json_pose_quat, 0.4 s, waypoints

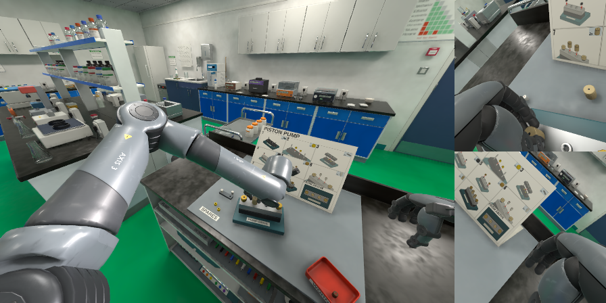R 515 -283 224, 0 0 -100, 100 0 0, 57, tips 17 10 124, 27 83 125, 6 84 125, -16 84 121. L 559 98 116, -4 -8 -100, -58 -81 9, 12, tips 21 -32 123, 25 -60 124, 6 -62 124, -13 -42 57. Base. Camera 133 34 583, 78 34 -52, 40 -92 0
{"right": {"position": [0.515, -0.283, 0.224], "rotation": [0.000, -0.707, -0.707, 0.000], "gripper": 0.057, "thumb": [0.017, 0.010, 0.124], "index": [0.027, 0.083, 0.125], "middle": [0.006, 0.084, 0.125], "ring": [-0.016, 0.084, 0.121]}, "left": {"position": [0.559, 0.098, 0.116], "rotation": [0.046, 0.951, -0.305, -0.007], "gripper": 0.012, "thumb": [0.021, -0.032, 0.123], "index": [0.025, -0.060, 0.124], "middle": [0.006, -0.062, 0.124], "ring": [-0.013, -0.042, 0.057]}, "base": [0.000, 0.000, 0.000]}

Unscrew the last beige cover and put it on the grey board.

{"right": {"position": [0.516, -0.280, 0.225], "index": [0.027, 0.084, 0.125], "middle": [0.006, 0.083, 0.125]}, "left": {"position": [0.559, 0.102, 0.116], "rotation": [0.048, 0.996, -0.073, -0.001], "gripper": 0.015, "thumb": [0.020, -0.031, 0.123], "index": [0.025, -0.062, 0.124], "middle": [0.006, -0.063, 0.124], "ring": [-0.014, -0.041, 0.057]}, "base": [0.000, 0.000, 0.001]}
